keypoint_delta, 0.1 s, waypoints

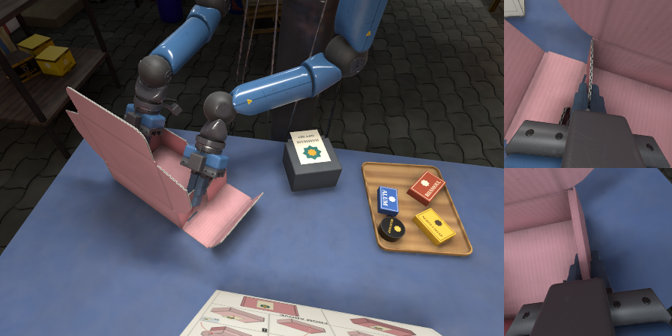R -297 607 544, -32 84 -43, -80 0 59, 13. L -129 604 396, -29 73 -62, -89 3 46, 6. Base. Camera 638, 1 77 63, 100 -2 0

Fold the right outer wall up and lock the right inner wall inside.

R496519502504500497497501503 L505518499500495494489496500 B500500500
